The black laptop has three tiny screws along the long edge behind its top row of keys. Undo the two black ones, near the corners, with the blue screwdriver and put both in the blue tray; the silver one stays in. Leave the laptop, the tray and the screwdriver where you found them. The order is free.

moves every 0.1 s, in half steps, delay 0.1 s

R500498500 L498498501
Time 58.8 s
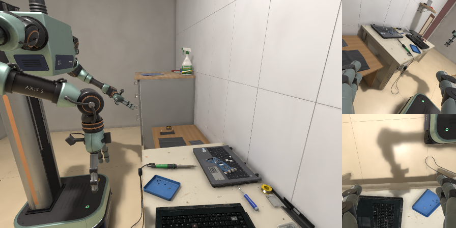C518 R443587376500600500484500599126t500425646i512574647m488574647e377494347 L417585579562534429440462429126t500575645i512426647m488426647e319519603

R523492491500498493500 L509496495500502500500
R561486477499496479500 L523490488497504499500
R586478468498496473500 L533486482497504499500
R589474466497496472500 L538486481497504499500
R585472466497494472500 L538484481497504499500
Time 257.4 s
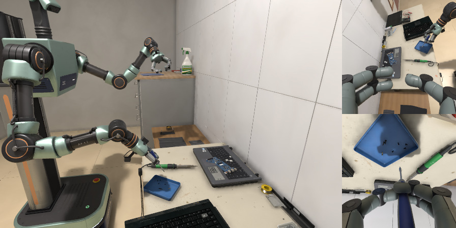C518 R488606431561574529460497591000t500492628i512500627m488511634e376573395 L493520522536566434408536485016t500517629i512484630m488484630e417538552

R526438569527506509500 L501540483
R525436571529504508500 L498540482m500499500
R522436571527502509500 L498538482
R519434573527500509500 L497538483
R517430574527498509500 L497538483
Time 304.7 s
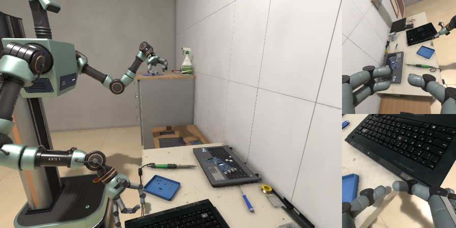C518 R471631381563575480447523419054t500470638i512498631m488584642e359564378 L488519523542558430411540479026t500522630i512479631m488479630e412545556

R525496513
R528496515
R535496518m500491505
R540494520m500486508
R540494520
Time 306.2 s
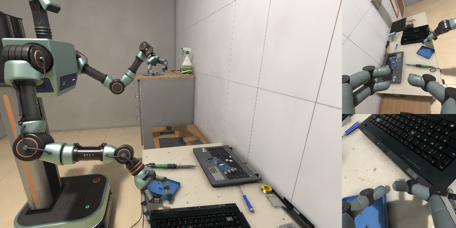C518 R494631392562576479446522419054t500470638i512498631m488583643e379574397 L488519523542558430411540479026t500522630i512479631m488479630e412545556

R493490500
R487476498
R485458498
R485442498
R485438498
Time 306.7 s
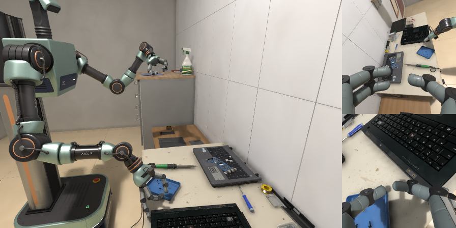C518 R492627392563575480446523419051t500470638i512498631m488577646e377573394 L488519523542558430411540479026t500522630i512479631m488479630e412545556

R490458499
R494484499
hold
hold
R483472506t500489503i500520508m500484501
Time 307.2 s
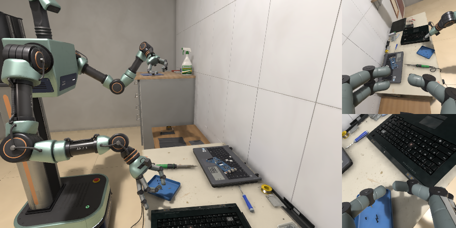C518 R490618392563575480447523419050t500470638i512498631m488575647e375571390 L488519523542558430411540479026t500522630i512479631m488479630e412545556

R463444513t500487506i500545514m500469499
R449424517t500489505
R445416517
R443412518
R444414520m500498499
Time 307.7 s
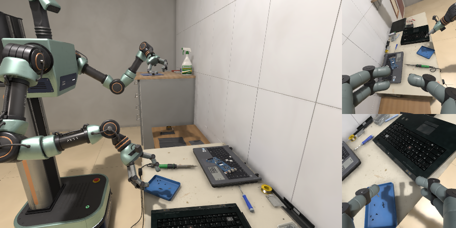C518 R480604395563575480447523418068t500457644i512539645m488545646e369567381 L488519523542558430411540479026t500522630i512479631m488479630e412545556

R448418518t500499500i500501500
R453426515
R461438512
R469452510
R484474505
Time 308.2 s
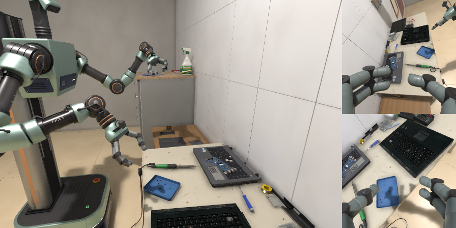C518 R468584400563575480447523418069t500456644i512543645m488543645e367553365 L488519523542558430411540479026t500522630i512479631m488479630e412545556

R494490501
hold
hold
hold
hold
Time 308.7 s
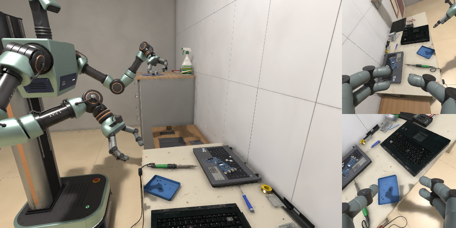C518 R466581401563575480447523419070t500456644i512543645m488543645e369550362 L488519523542558430411540479026t500522630i512479631m488479630e412545556

hold
hold
hold
hold
hold
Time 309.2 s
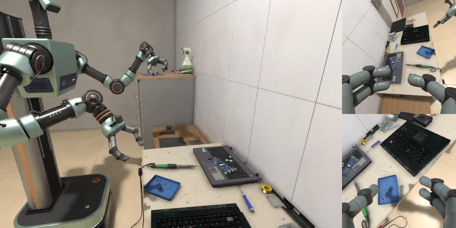C518 R466581401563575480447523419070t500456644i512543645m488543645e369550362 L488519523542558430411540479026t500522630i512479631m488479630e412545556

done
